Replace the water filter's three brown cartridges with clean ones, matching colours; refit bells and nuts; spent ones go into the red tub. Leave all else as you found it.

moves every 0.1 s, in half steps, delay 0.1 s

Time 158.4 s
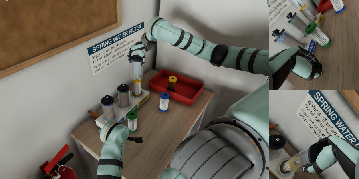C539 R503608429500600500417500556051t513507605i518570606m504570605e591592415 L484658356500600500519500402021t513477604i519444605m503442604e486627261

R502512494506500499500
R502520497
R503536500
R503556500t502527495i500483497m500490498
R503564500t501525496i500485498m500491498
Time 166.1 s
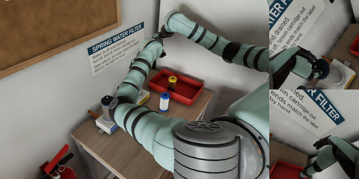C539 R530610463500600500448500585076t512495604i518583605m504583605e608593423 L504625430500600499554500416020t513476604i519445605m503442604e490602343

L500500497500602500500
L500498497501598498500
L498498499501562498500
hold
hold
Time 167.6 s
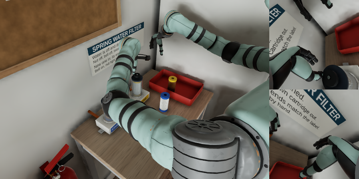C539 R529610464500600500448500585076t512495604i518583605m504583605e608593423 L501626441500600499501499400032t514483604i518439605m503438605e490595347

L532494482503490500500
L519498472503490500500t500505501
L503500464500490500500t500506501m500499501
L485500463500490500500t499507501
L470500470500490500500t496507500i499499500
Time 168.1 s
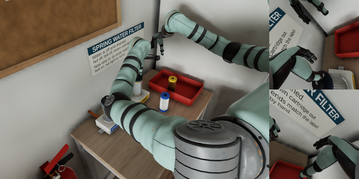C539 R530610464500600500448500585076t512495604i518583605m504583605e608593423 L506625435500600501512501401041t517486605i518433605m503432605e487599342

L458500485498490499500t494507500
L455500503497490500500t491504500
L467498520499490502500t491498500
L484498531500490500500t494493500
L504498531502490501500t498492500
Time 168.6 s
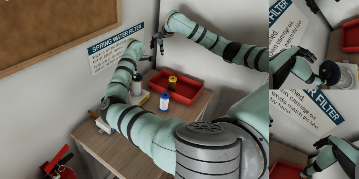C539 R529610463500600500448500585076t512495604i518583605m504583605e608593423 L497626437500600499521499402051t510496604i518432605m503432606e488597344

L522496524502490501500t501492500
L534494509502490501500t503495500
L536496493502490501500t506497500
L528498476500490500500t507502501
L517498462500488500500t507506501
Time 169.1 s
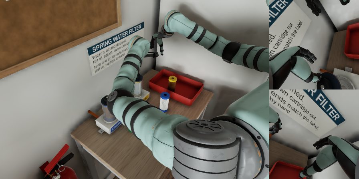C539 R529610464500600500448500585076t512495604i518583605m504583605e608593423 L504626440500600500531500405035t511480604i517432605m503432606e491597347

L496500459500488500500t504510501
L477500462500490500500t500511501
L464500475500490500500t496510500
L456500491500490500500t492507500
L460500512500490500500
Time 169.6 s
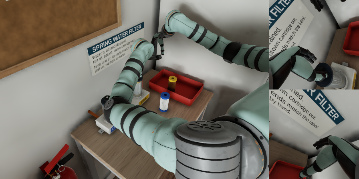C539 R530609463500600500448500585076t512495604i518583605m504583605e608593423 L499626433500600500541500409053t519498604i517432605m503432606e487600342

L472498526500490500500t491494500
L493498532500490500500t495490500
L515498529500490500500t499489500
L531496516502490501500t503490500
L537496501502488501500t506493500
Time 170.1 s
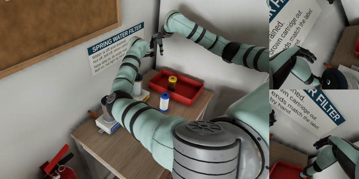C539 R529610463500600500448500585076t512495604i518583605m504583605e608593423 L497626440501600500549499413045t505490603i517432605m503432606e493597348

L535496484500488500500t508498501
L524498468500490500500t507504501
L507500458500490500500t505508502
L489500456499490502500t501511502
L468500466499490502500t497512501e477506480
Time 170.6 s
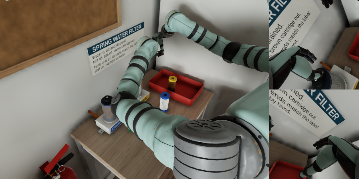C539 R530610464500600500448500585076t512495604i518583605m504583605e608593423 L503626435500600500557500418036t520481604i517432605m503432606e492601345

L455500480500490500500t492510500
L452500501500490500500t491504500
L463500519500490500500t490496500
L484498533500490500500t493491500
L507498536499490502500t497489500
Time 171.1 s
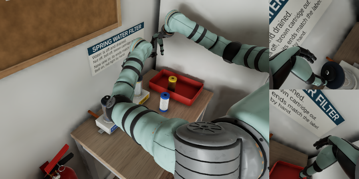C539 R529609463500600500448500585076t512495604i518583605m504583605e608593423 L493626435501600500565500424053t510498604i517432605m503432606e492598347

L528496526500490503500t501491500
L540494511502488501500t504494500
L541496489502488501500t506498501
L533496470502490501500t506502501
L514498455500490500500t505506501
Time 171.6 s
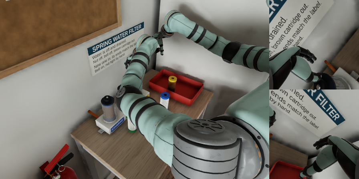C539 R530610464500600500448500585076t512495604i518583605m504583605e608593423 L501626439500600500572500431036t511480604i517432605m503432606e498598350

L499500452500490500500t501510501
L502500458t496512501
L510498467t491514501
L507496481t491508500e495502496
Lt497501500
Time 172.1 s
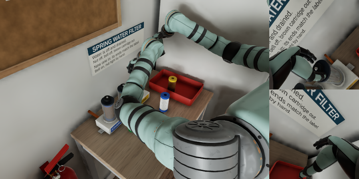C539 R529609463500600500448500585076t512495604i518583605m504583605e608593423 L503626429500600500576500435047t513492605i517432605m503432606e496604346

L501498498t499497500
hold
Lt501498500i500503501m500503500
L501496496500498500500t500494500i500508501m500509500
L501496496500496500500t500489500i500512500m500513500
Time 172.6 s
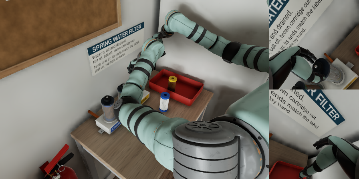C539 R529610463500600500448500585076t512495604i518583605m504583605e608593423 L503626430500600500576500435043t512490605i517434605m503434606e496603346

Lt500489500i500506500m500506500
L501496498500502500500t500493500i500506500m500505500
Lt501493498i500507498m500503498
L501498496500508500500t502479493i500517495m500508497
L501498496501538498500t504467485i499523490m501511495
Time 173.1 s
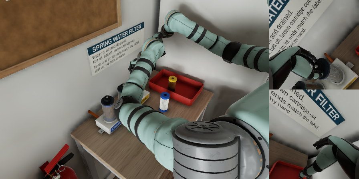C539 R529610463500600500448500585076t512495604i518583605m504583605e608593423 L503626430500600499575500433022t513479604i518444605m503445605e495603346

L502496497501570498500
L502496497500584500500t502468485i500526489m501512496
L501496498500580500500t500470486i502526490m501511496
L503496500501550498500t497473489i503524492m501510497
L506496499501518498500t494476491i501521493m501507498
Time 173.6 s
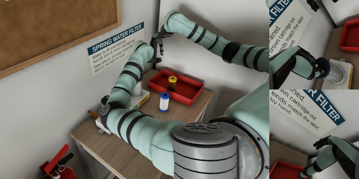C539 R529610463500600500448500585076t512495604i518583605m504583605e608593423 L502626429500600500522500402019t519477604i519444606m503447605e485603339

Lt492480493i498517494m501505498
Lt490486496i497512496m501504499
R501496493 L502496497t493491498i499508498m501503499
R484496472500492500500 Lt499497499i500503499m500502499
R464496449500482500500 L501496496500498500500t503500500i501499500m500501500
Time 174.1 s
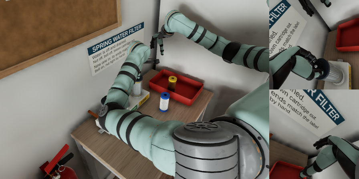C539 R529610462500600500447500585076t512495604i518583605m504583605e607593423 L503626430500600500520500402021t516479604i518444606m503445606e485603339

R448496430500476500500 Lt502500500i501498500m500499500
R443496420500474500500 L499492494500502500500t501501500i501498500
R452496428500476500500 L498472493500504500500t501502499i500498500m500498499
R463496443502480501500 L496454489500504500500t500505500i500495500m500494499
R480498467 L482462471500508500500t497509500i499490499m500489499
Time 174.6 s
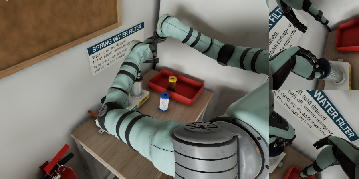C539 R514609443500600501429500570076t512495604i518583605m504583605e599594419 L502621429500600500519500402028t518482604i519440606m503442605e484601339

R496498489 L466478449499514502500t496508500i499492499m500490500
L454490432500518500500t496505500i499495500
L447496424498520499500t497502500i499499500
L451498432498518499500
L462498448498514499500
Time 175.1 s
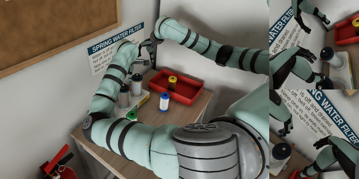C539 R513610442500600501428499569076t512495604i518583605m504583605e599595419 L491619414500600500505500400044t514489604i518432605m503432605e472602323

L482498471
L497496490499502502500
hold
L503498500
hold
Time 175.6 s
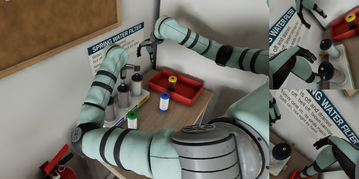C539 R513610442500600500428500569076t512495604i518583605m504583605e599595419 L487619409500600500500500400045t513489604i518432605m503432605e470602319

hold
R501496496
hold
hold
hold
L503518500t500494500i500506500m500505500
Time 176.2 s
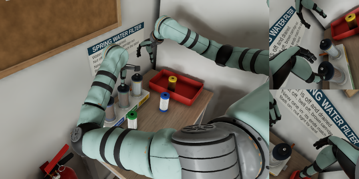C539 R513610442500600501428499569076t512495604i518583605m504583605e599595419 L487619409500600500500500400045t513489604i518432605m503432605e470602319

L503538500t500488500i500511500m500511500
L503534500t500488500i500512500m500512500
L501520498t500496500i500502500m500501500
L503508500t501485496i500509498m501504499
L503500500500498500500t503471489i499517494m501508497
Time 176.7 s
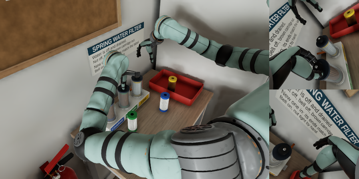C539 R513610442500600501428499569076t512495604i518583605m504583605e599595419 L487626409500600500500500400025t513479604i518443605m503441605e472606318

R503496500 L503498500501492498500t504464482i499523490m501512495
L502496501500480500500t504465483
L500496500500452500500t503464482i500524490m500512495
L500496500500424500500t503465483
L500496500500410500500t503466483i499523491m500512496e525504540
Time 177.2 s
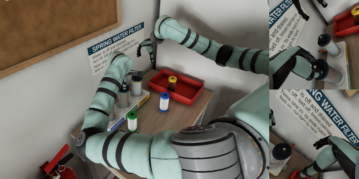C539 R513609442500600500428499569076t512495604i518583605m504583605e599594419 L488626409501600500535500406019t513476604i522446604m504443604e473606320

L501496498500408500500t504468486i495518493m500511497
L501496498500408503500t506473489i493513495m500509497
L501496498500414503500t506478492i493510496m500508497
L500496497500448503500t505484495i497509497m501506498
Lt504485496
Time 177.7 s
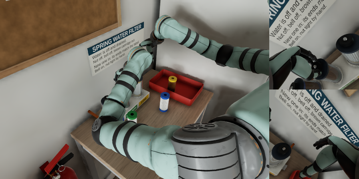C539 R513610443500600500428500569076t512495604i518583605m504583605e599594419 L488626409500600500588500453020t512476604i519445605m503443605e483609332

L501496496500496500500t504488497i499508498m501505499
Lt503488497i499507498m500504499
Lt502483495i498511497m500506498
L500496497t501488497i499508498m500504499
L488498503t500496499i500503499m501501499
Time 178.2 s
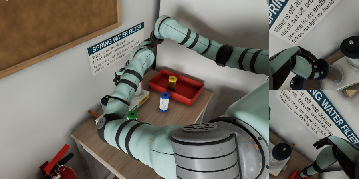C539 R513609442500600500428499569076t512495604i518583605m504583605e599594419 L488626409500600500590500456021t514477604i518444605m503443605e484609333

L475498509t500501500i501500500m501499500
L477498523500506500500t500499499i500497500m500497500
L483498535500510500500t501495499i500495501m500496501
L479500534500512500500t501492499i500495500m500496500
L470498522502512501500t499495499i500494500m500494500
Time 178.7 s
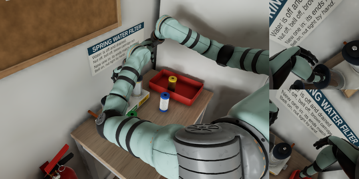C539 R514609442500600500428499569076t512495604i518583605m504583605e598594419 L484626415500600500588499452034t515488605i518442605m503441605e483604336

L468494503502512501500t498502499i500491500m500492500
L474492485503514500500t498505500
L485494471503514500500i499495500
L497496465500512500500t499504500
L516498469500512500500
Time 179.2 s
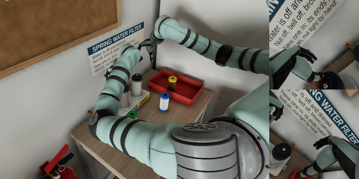C539 R513609442500600501428499569076t512495604i518583605m504583605e599594419 L477626414500600500581500442039t514484604i518433605m503433605e477604329

L530498478500512500500t498508501
L539498495500512500500t500510501
L543498510500512500500t502510501
L535498527498512499500
L521496539498512499500t508503501
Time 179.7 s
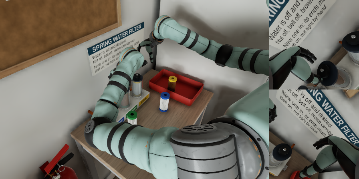C539 R513609442500600501428499569076t512495604i518583605m504583605e599594419 L484626411500600500574500433048t507493604i518432605m503433605e478605329

L502496540500512500500t509498501
L484498531502512501500t507493500
L472496514502512501500t504491500
L468496496501512498500t501491500
L474496478501512498500t498493500
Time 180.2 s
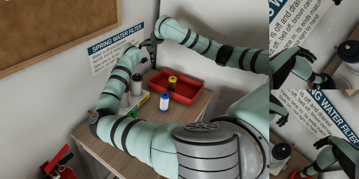C539 R513610442500600500428500569076t512495604i518583605m504583605e599594419 L481626419500600500566500425047t519492604i518432605m503432605e477602331

L487496465502512501500t495496500
L504496462502512501500t493501500
L521500466500512500500t493506500
L537500481498512499500t495510501
L544498499498512499500t499513501
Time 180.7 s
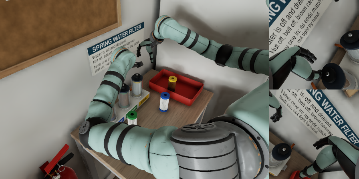C539 R513610442500600500428500569076t512495604i518583605m504583605e599594419 L480626412500600500557500418035t510480603i518432605m503432605e474604324

L542496517500514500500t503512501
L534496531500512500500t509508501
L516498538500512500500t512500501
L496498538500512500500t511494501
L478498526500512500500t506490500
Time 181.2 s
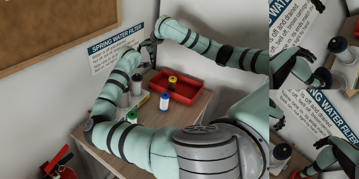C539 R513609442500600501428499569076t512495604i518583605m504583605e599594419 L487626417500600500546500411055t513500604i518432605m503432605e477603329

L467496507501512498500t502489500
L468496486503512500500t498489500
L478496470502512501500t495493500
L494498462500512500500t493498500
L512498461500512500500t492504501
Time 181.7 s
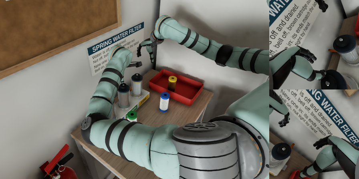C539 R513610442500600500428500569076t512495604i518583605m504583605e599594419 L480625417500600500536500407035t519480603i518432605m503432605e473602324

L529498472500512500500t493510501
L542500485500514500500t497514502
L546498503500514500500t502515501
L544498521500512500500t509513501
L530498536498510499500t513505501
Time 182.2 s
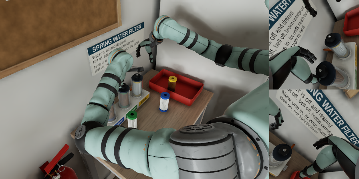C539 R512609441500600501428499569076t512495604i518583605m504583605e599594419 L487625413500600500525500403049t501494603i518432605m503432605e473604324

L511498541500512500500t514497502
L486500535500512500500t508492501
L468498518501512498500t503490500
L465498496501512498500t498491500
L468498476502512501500t496492500
